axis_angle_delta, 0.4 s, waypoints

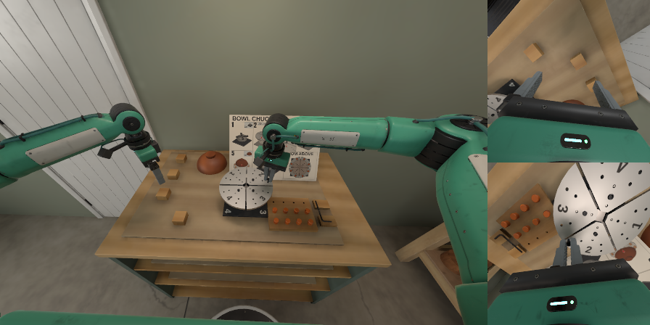R 563 -75 154, 0 1 -100, 38 92 1, 8. L 546 342 186, -1 0 -100, 70 71 0, 104. Base. Camera 140 4 604, 75 3 -66, 3 -100 0

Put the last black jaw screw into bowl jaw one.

right position: 1.9 6.2 0.1; rotation: 0.00 -0.01 1.00 45.6; gripper: 0.0
left position: -0.1 0.0 0.0
base: 0.0 0.0 0.0
